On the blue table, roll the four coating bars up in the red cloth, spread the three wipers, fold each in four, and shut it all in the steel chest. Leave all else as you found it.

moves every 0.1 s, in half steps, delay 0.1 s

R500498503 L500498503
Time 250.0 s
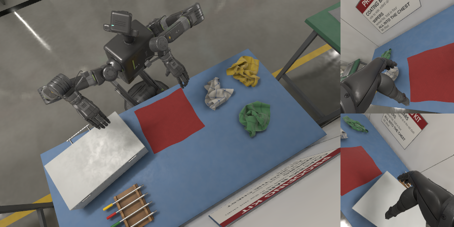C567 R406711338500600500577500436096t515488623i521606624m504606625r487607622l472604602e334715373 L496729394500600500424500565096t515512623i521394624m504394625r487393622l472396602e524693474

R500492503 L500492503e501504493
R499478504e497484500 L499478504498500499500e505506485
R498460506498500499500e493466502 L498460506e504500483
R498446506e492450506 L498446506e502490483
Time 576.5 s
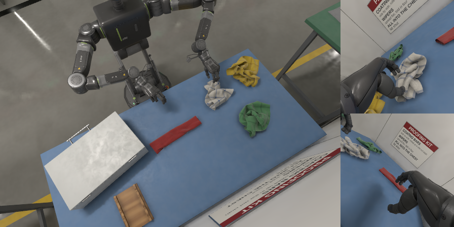C567 R471768386532591472567458440070t515505624i524589625m506590625r490540566l478539560e364723391 L552773422521594474442534574040t515482625i524427625m506427625r490460566l479461559e550710525

L477534496t500495500i500505500m500505500
L477534496t500495500i500504500
L476534498t500495499i500502500r500500499
L477532499t500486497i499506499m500506498r500500497l501500498
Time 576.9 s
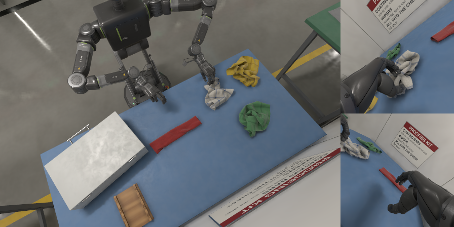C567 R471769386531591472567458439070t515505624i524589625m506590625r490540566l478539560e364723391 L547780421521594474442534574028t516475624i524432625m506432625r490460566l478461560e550713521

L484526500t500497500i500501500m500501500r500500499l501500500e499508483
L493520502t500494499i500504499m500504499r500500499l500500498e499502489
L499518502t499506501i501498500m500497501r500500501l500500501
L499520502r500500501
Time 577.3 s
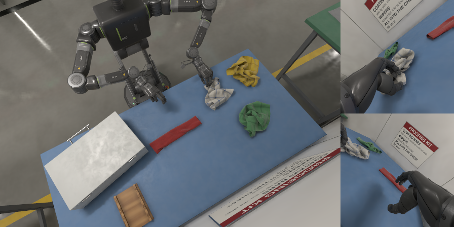C567 R471769386531591472568458440070t515505624i524589625m506590625r490540566l478539560e364722391 L546786421521594474442534574019t515469623i524435625m506435624r490460565l479461559e549715518

L497516500i500497501
L497514500
L499510502
L499502502
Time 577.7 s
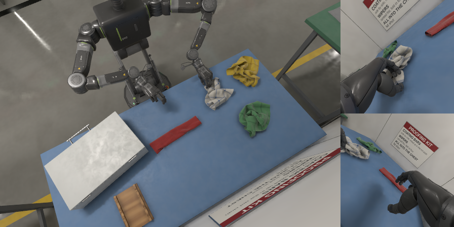C567 R471769386531591472567458440070t515505624i524589625m506590625r490540566l478539560e364722391 L546789421521594474442534574026t514473624i524432625m506432625r490460566l479461560e549716517

L499500502
Lt501501501
hold
L499498502495504496500t501505501i500497500m500497500
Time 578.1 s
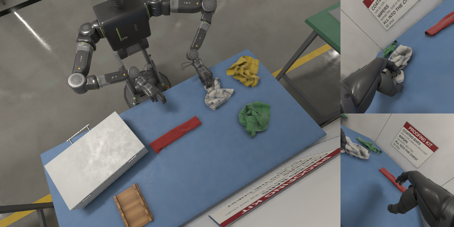C567 R471769386532591472567458440070t515505624i524589625m506590625r490540566l478539560e364722391 L546789421521594474442534574026t515473624i524432625m506432625r490460566l479461560e549716517

L499496502489510491500t501506500
L497496503484514488500t501507500
L496494505482514487500
L497496503487514491500t500508500i500496500m500496500
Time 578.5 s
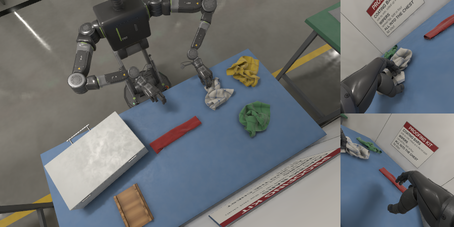C567 R471769386531591472568458440070t515505624i524589625m506590625r490540566l478539560e364722391 L546788421525590463450545574033t516477624i524429626m506429625r490460566l479461560e550719521

L498498496498512499500t500508500
L501498493507510504500t500508500
L501500493512510505500
L502502494516508509500t500499501i500502500m500501500
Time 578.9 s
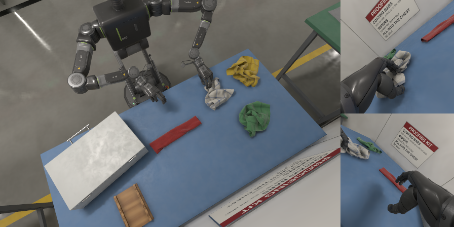C567 R471769386531591472567458440070t515505624i524589625m506590625r490540566l478539560e364722391 L546788419521591463456542579041t515482624i524426626m506426625r490460566l479461560e550718522

L501504496524504512500t500491499i500505499m500504499r500500499l500500499
L502506494529500515500t500483497i499508498m500508498r500500497l501500497
L504506493532500517500t501480495i499510498m500509497e498472469
L500502494525500514500t501487497m500507498r500500497l501499497e497482473
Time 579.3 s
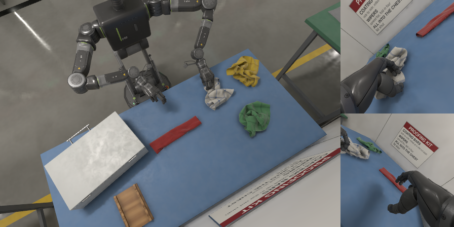C567 R471769386531591472567458439070t515505624i524589625m506590625r490540566l478539560e364722391 L547790419511598482454521586017t516466621i523434624m506433623r490460563l479461557e549712517

L496498499512500508500t499510503i501497502m500497502r500500503l500500502
Lt499512504i501495502m500496503
L496498505t499504502i500499501m500499501r500499502l500500502
L496498505t500500501i500503500m500503501r500500501l500500501
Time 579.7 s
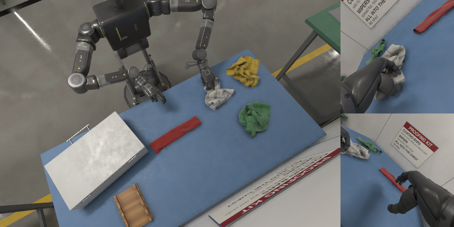C567 R471769386531591472568458440070t515505624i524589625m506590625r490540566l478539560e364722391 L546790419508599487453515587024t515472624i524433625m506432625r490460566l479461559e549711516

L497500503498500499500t500494499i500504499m500503499r500500499l500500499
L497500503t500500501i500501500m500501500r500500501l500500501
L496500505498500499500m500501500
L496498505497500497500t500493498i499504499m500505499r500500499l500500499
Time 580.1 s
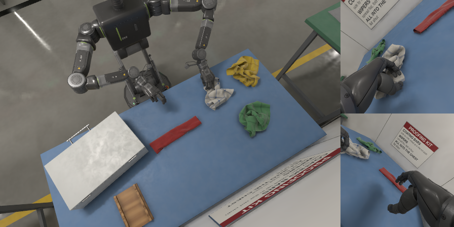C567 R471769386531591472567458440070t515505624i524589625m506590625r490540566l478539560e364722391 L546790419508599486453516587018t515468624i523435625m506434625r490460566l479461560e549712517

L495500506494500498500t502480493i499511497m500511496r500500497l501500497
L495500506491500495500t502479492i499511497m499511496
L495500506490500494500t503476488i498513495m499513494r500500497l501499497
L496498505485500493500t502483491r500500497
